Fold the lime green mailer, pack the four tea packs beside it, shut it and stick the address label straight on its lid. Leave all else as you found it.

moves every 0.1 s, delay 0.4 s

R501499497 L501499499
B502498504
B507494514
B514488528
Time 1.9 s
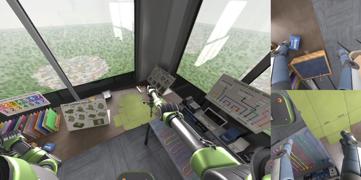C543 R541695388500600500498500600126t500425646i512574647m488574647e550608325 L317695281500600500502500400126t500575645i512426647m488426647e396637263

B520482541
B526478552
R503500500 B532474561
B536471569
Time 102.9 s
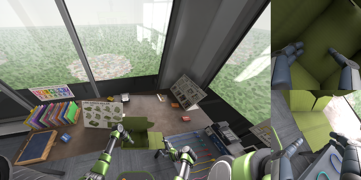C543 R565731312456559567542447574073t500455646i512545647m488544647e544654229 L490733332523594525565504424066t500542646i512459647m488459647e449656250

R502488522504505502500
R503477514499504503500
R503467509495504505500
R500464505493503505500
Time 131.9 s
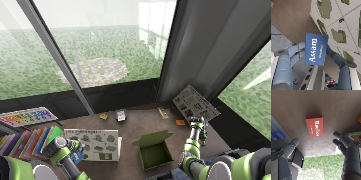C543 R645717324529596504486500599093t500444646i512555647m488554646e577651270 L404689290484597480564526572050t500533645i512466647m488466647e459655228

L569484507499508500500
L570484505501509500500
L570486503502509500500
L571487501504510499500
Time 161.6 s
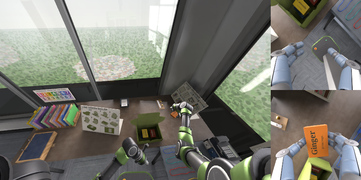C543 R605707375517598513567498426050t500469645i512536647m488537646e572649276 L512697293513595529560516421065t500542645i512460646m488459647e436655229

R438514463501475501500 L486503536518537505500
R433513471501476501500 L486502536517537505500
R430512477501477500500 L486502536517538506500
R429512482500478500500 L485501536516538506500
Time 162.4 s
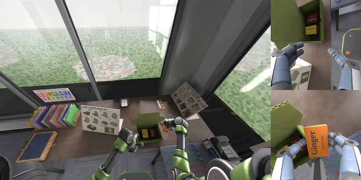C543 R573716350507597521594500467050t500469645i512536647m488537646e559656249 L504699316533583544488550414065t500542645i512460646m488459647e443656234

R470515500493477501500 L486497535513537508500
R483510501494483500500 L490498525509527506500
L494498513
hold
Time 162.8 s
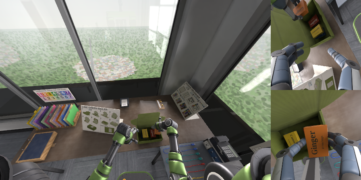C543 R552720347502598521600500493050t500469645i512536647m488537646e558656250 L500699329546579541453561436065t500542645i512460646m488459647e447656241

hold
R500499498
L500499498501500500500
hold
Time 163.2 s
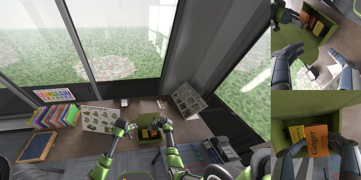C543 R546724347499599515599500511050t500469645i512536647m488537646e558656255 L497698336552578534434562458065t500542645i512460646m488459647e449656244

hold
hold
hold
hold
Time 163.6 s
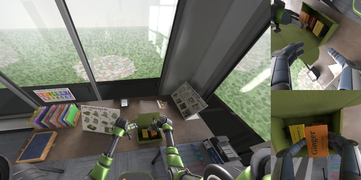C543 R546724347498599515599500511050t500469645i512536647m488537646e558656256 L497698336552578534433562459065t500542645i512460646m488459647e449656245

hold
hold
hold
R503507498 L496498511504512502500
R505515498 L492497522508524505500
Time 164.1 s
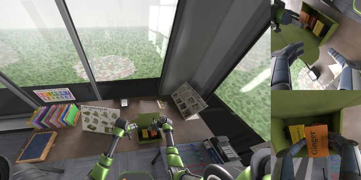C543 R546724347498599515599500511050t500469645i512536647m488537646e558656255 L497698336552578535433563459065t500542645i512460646m488459647e448656244

R507522497 L489496532511533507500
R506524498 L487496536512537508500
R504527498 L487495537513538508500
R502529499 L487495536513538509500
R500527499 L488494536513538509500
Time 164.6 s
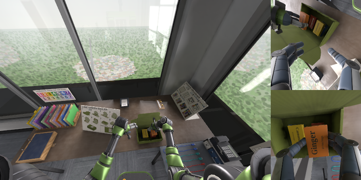C543 R547727347498599515599500511050t500469645i512536647m488537646e559656256 L496698340555578530427562473065t500542645i512460646m488459647e450656249

R500522499 L490494534513537508500
R500514498 L493495524509527506500
L496497513
hold
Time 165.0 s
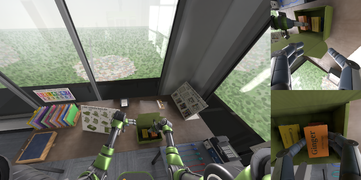C543 R549736347498599515599500511050t500469645i512536647m488537646e559655258 L492697352558579517419557514065t500542645i512460646m488459647e452655258

hold
R499499499
L500500499501500500500
L500500499
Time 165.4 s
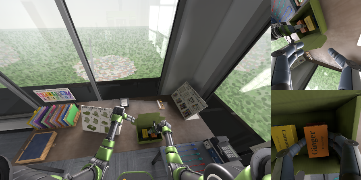C543 R549740346498599515599500511050t500469645i512536647m488537646e559655259 L490695359557582508424549542065t500542645i512460646m488459647e453653264

hold
hold
R499499499t500504499i500496499m500497499
R498499499t500499500i500499500m500499500
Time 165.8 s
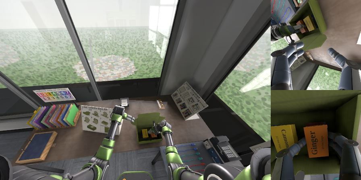C543 R549740347498599515599500511050t500469645i512536647m488537646e559655259 L490695359557582508424549542065t500542645i512460646m488459647e452653264

Rt500498500i500502500m500502500
R499496499t500498500i500503500m500503500
R499477499t500497500i500504500m500504500
R500457498501499500500t500491500i500506500m500506500
R500447497503495499500t500492500i500503500m500503500
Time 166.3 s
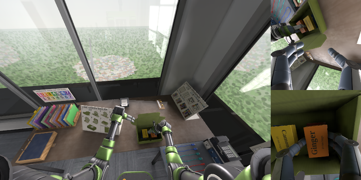C543 R548740347498599515599500511052t500467645i512536647m488537646e559655259 L490695359557582508424549542065t500542645i512460646m488459647e452653263

R501449497505488498500i500501500m500500501
R501462497509479496500m500499500
R503474498512471495500
R504484498514465494500
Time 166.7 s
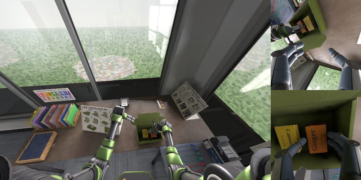C543 R548733346498599516599500512063t500462645i512541647m488542646e559656255 L490696359557582508424549542065t500542645i512460646m488459647e452653263

R506487498515463494500
R508488499515462493500
R510488500515462493500
R512487501516462493500
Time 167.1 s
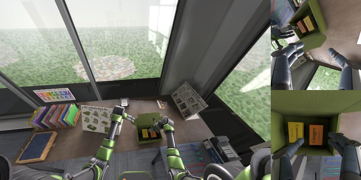C543 R549721346498597526594493534066t500458645i512542647m488541646e559656252 L490695359557582508424549542065t500542645i512460646m488459647e453654264

R513487501516462493500
R515487502516462493500
R516487502515462493500
R518487502515462493500
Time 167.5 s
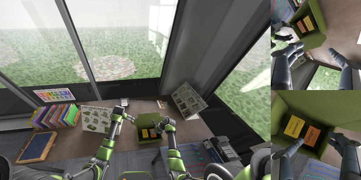C543 R551717347491592539571478567066t500458645i512542647m488541646e559656251 L490695359557582508424549542065t500542645i512460646m488459647e452654264

R519487502515461493500
R520487503515461493500
R520487503515461493500
R520487504514461493500
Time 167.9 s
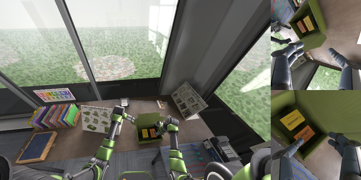C543 R556713348479585549537461584066t500458645i512542647m488541646e559656251 L490695359557582508424549542065t500542645i512460646m488459647e452654264

R520487504514461493500
R519487506514461493500
R519487507514461492500
R519487509514461492500
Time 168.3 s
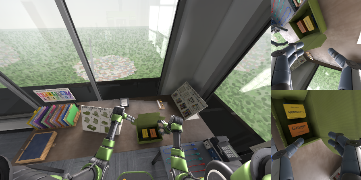C543 R562709349463578550496445583066t500458645i512542647m488541646e560656253 L490695359557582508424549542065t500542645i512460646m488459647e452654264

R519487510514461492500
R518488512514461492500
R518489513514462492500
R516489515513462491500
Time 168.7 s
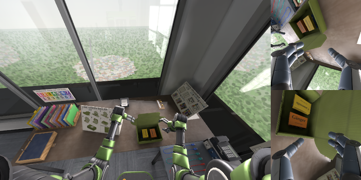C543 R568705351449575543459435564066t500458645i512542647m488541646e562655258 L490695359557582508424549542065t500542645i512460646m488459647e452654264

R515489517513461491500
R514490518513461491500
R512490520513461491500
R510491521513461491500
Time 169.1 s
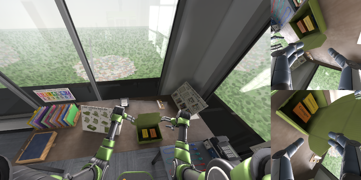C543 R574701355439573530433432530066t500458645i512542647m488541646e566654264 L490695359557582508424549542065t500542645i512460646m488459647e452653263

R508491522513461492500
R505491522513461492500
R502491521512463493500
R501493515509473494500
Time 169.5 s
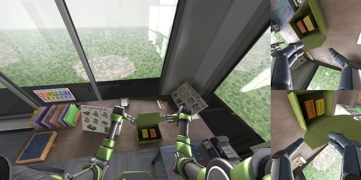C543 R578698361437576513422438489066t500458645i512542647m488541646e569651272 L490695359557582508424549542065t500542645i512460646m488459647e452653263

hold
hold
hold
hold
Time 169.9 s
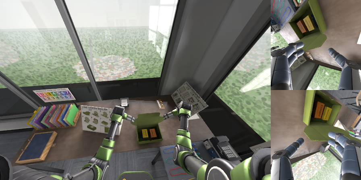C543 R580696368441581498431448449066t500458645i512542647m488541646e571648280 L490695359557582508424549542065t500542645i512460646m488459647e452654263

R499499499
R493500498500501500500 L505500500499499500500
R483502496499502499500 L514502500498497501500
R473503495499504498500 L524503501498496502500
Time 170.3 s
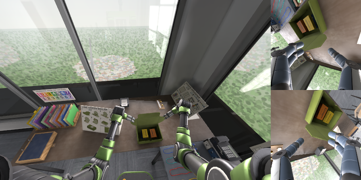C543 R580695369443582495435451442066t500458645i512542647m488541646e571648280 L490695359557582508424549542065t500542645i512460646m488459647e452654263

R468504494498505497500 L530504501498495503500
R471504492497508497500 L528504499496492501500
R480503490494512499500 L520503495494488499500
R489503488493516501500 L512503491493484497500
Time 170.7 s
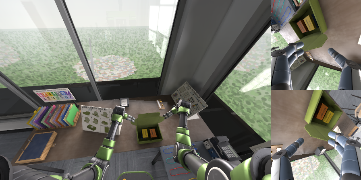C543 R578696369443582496434451443066t500458645i512542647m488541646e569648279 L492696359556582508423549540065t500542645i512460646m488459647e454653265

R495502487491519502500 L506503488492481496500
R497502486491519503500 L505503487492480496500
R496503485491519503500 L505503486492480495500
R494505483490518505500 L508504485492482493500t500500501
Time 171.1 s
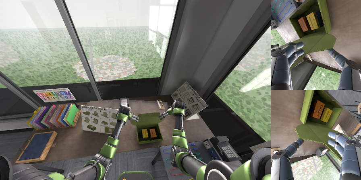C543 R569697367445584497427451452066t500458645i512542647m488541646e566650276 L501697359554583510419550530065t500542645i512460646m488459647e456652267

R491506481490517507500 L511506484492483491500
R489506480491515511500 L514507483493486487500
R488506480492511514500m500500501 L516507483495489484500
R487506480495506517500 L516507483499494482500t500498500
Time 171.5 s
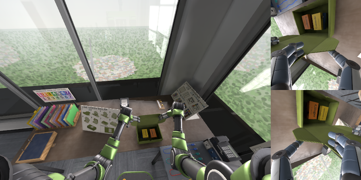C543 R568698363443582502421445473067t500457645i512542647m488541646e565651273 L503698356556582515417555508066t500542645i512460646m488459646e456653265

R487506481499502519500t500502501 L516506484503498481500
R489506481503498520500 L514507484507502482500t500497500
R490507482507496519500 L512507485511504483500
R493507486508495515500m500500499 L509506487512504487500
